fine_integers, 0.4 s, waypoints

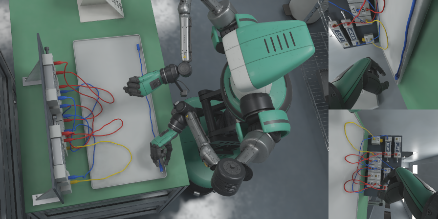R 540 -44 175, 67 -47 -57, 68 70 22, 8, tips 15 30 124, 15 64 125, 7 43 74, -10 40 66, -21 39 60. L 455 237 54, 3 85 -53, -100 1 -4, 8, tips 15 -30 124, 15 -63 126, 6 -44 74, -10 -40 66, -21 -39 59. Base. Camera 720 570 1592, -19 -33 -93, -97 20 13
53959,-4437,17452,9345,19799,-1977,807,1512,3030,12440,1540,6353,12512,652,4320,7379,-1016,3988,6632,-2115,3879,5964,45466,23700,5429,-16033,15862,8502,815,1494,-3029,12414,1545,-6321,12571,635,-4367,7393,-972,-3961,6558,-2098,-3887,5933,0,0,0

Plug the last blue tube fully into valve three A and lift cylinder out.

48980,-17895,12551,12741,18327,-5159,861,1512,2953,12441,1505,6333,12557,647,4319,7387,-1022,3987,6616,-2124,3925,5928,45483,23705,5443,-16032,15861,8499,886,1488,-3020,12416,1479,-6281,12567,627,-4387,7318,-977,-3967,6574,-2126,-3923,5919,22,3,-2
